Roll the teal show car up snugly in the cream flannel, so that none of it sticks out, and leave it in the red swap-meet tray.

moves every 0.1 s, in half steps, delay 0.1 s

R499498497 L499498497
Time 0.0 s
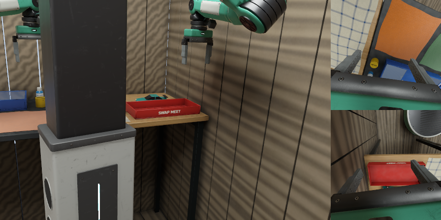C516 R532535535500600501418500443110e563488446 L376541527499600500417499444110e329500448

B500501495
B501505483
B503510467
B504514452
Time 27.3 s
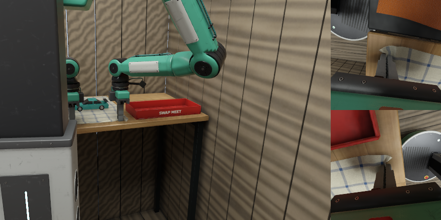C516 R458596527500600500540500408003e536525479 L415598508500600500460500592002e330520480

R494458513 L492452512
R490428518 L490428518
R484416531 L483418528
R477416545 L475418545e479456533
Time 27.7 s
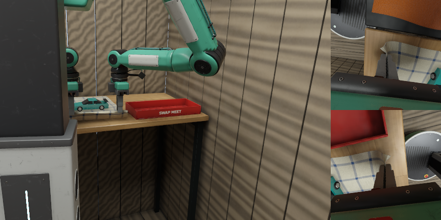C516 R457586531500600501540500408003e536524482 L413586512500600500460500591002e327517482

R468422567498500499500 L468426567
R460432586 L463436585498500499500
R454446597496500499500 L457450595496500499500
R453458601496500499500 L453460601496500499500
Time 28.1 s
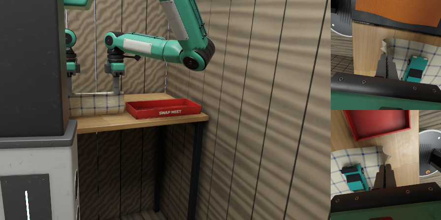C516 R450570547501600499540499408003e529522494 L406571528500600499460501591002e322507489

R453476602496500499500 L453478602497500497500
R452492604497500497500 L452494604495500496500
R452510604495500496500 L455512603495500496500
R455526601495500496500 L458526600495500496500
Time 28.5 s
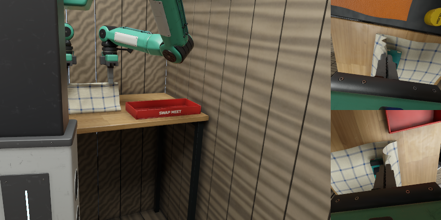C516 R438567573503600494540493409003e507516514 L395568554503600493460507591002e324499497

R462542587496500499500 L463544585496500499500
R469554572496500499500 L469554572496500499500e555496526
R478564550497500497500 L478562550496500499500e558502521
R486566531497500497500 L486564531497500497500
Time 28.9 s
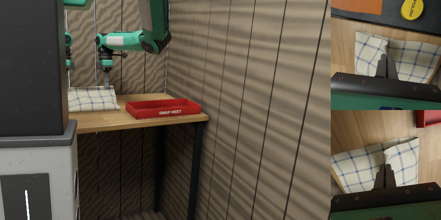C516 R432577588504599490540489409002e492512522 L388578569504599489460511591002e331499501

R494566513 L494566511
R500558500501500498500 L501560498498500499500
R504546493 L502544492
R503532490500500500500 L504530493
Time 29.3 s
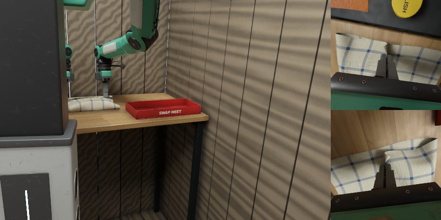C516 R430591591506599488540487409002e478510524 L387592572506599487460514591002e343502502

R504516493 L502516494
hold
hold
hold
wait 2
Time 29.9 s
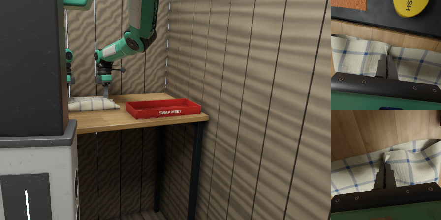C516 R431593591506599488540487409002e478510523 L387594571505599487460514591002e345503502

L499496496
hold
hold
hold
R499498496500500500522 L501498498500500500522
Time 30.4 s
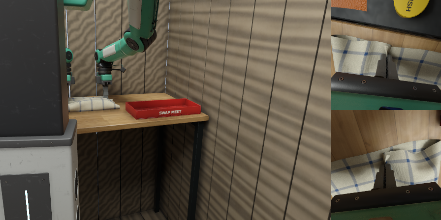C516 R431593591506599488540487409002e478510523 L387594571505599487460514591002e344503501

hold
hold
hold
R501490498 L499490497
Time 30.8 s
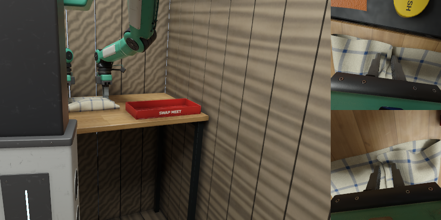C516 R431593591506599488540487409024e478510523 L387594571505599487460514591024e344503502

R500474500499500502500 L499476497503500499500
R497450497499500510515 L501452498508500494514
R493426489498502520500 L502426494516500490500
R486430464497502530540 L513418479521500486530e411488476
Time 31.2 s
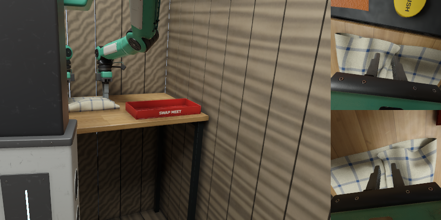C516 R430588591502599487540487409028e481511523 L387589572507599490460512591038e339502501

R474456429494502538530 L532430453527498481500
R469484406493502542540 L548450434529498480538
R468500404494504540500 L556472423527500481500
R474508418495504536500 L550488434524500483500
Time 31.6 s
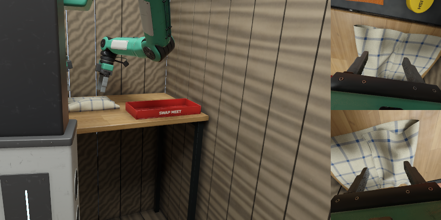C516 R425578576474595484541496409100e499522510 L395574562521597512460497592097e317504489

R480510443496502526500 L535500455519500487500
R487506469497500516500 L519504474511500493500
L507504490503500497500
L501500496
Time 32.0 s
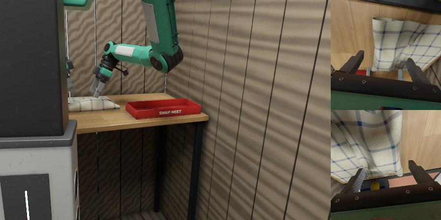C516 R421579565458589482540500408100e503526503 L402574553528593523460490591097e314508483

R501498498
hold
hold
R501512498
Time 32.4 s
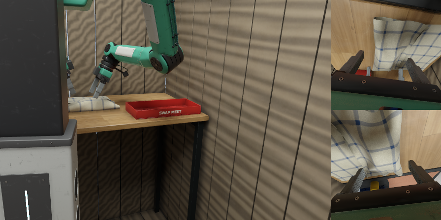C516 R421580565458589482540500408100e503527502 L402574553528593523460490591097e314508483

R501528498
R501548498
R501558498500500500488
R499550496
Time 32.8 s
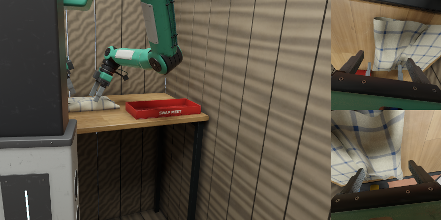C516 R421586565458589482540500408100e501527502 L402574553528593523460490591097e314508483

R499536497502500501462
R501518498
hold
hold
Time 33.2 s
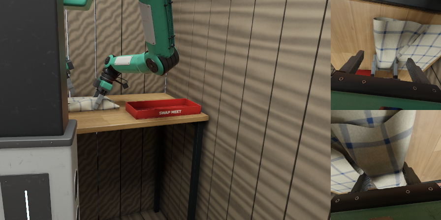C516 R421594565457589482540501408068e499528501 L402574553528593523460490591097e314508483

R501502496499500497500 L501500498502500501500
R503494490489500494500 L504500493510500503500
R506486481478500491500 L511500487518500508500
R508478475467500485500 L524502483531500514500
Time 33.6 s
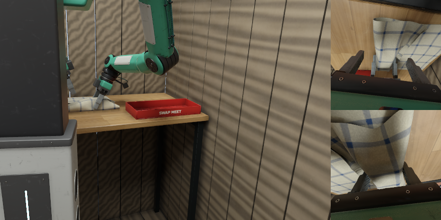C516 R422593565459589479540497409068e498528502 L402574553527593525460487591097e314509482

R511472472459500483500 L538506481544498520500
R514472471454500479500 L549516484552498523500
R513472466450500478500 L554522494552500521500
R512474468452500479500 L551526506548500520500e565542487
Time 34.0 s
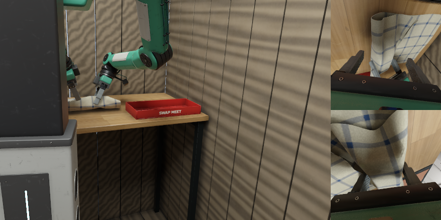C516 R424589559470584454538466414068e492524509 L409576549515584552464456582097e319516478

R511476472457500482500 L541528515541498517477
R510480476463500484500 L529526520525500512500
R509484480471500486500 L513520519513500506460
R504490489483500493500 L503510511506500502460
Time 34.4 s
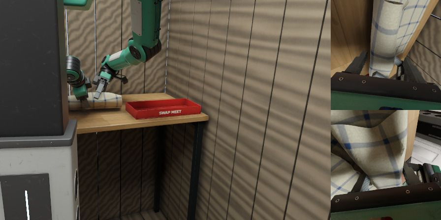C516 R426585554481568429531435430068e482518516 L419582552506568573471431566074e332523476

L499502504502500501477
L497498501
R501498492500498500515
hold
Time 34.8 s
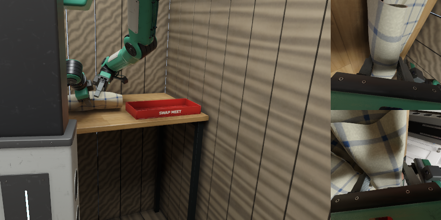C516 R427584553483563424528429435068e479516518 L419584553506566575472429565047e334524476

hold
hold
R502496501502500501515 L501496498497500497500
R511482518509500505500 L501498496485500493500
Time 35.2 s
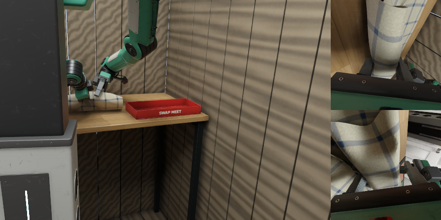C516 R427584552483563424528429435093e479517517 L419584554505566575472429565047e334524477

R524470537518500508500 L501498496473500487500
R531464541533500515500 L501500496460500481500
R532466531548500521500 L502500494448500477500
R531472514559500525500 L502498492443502475500e487464540
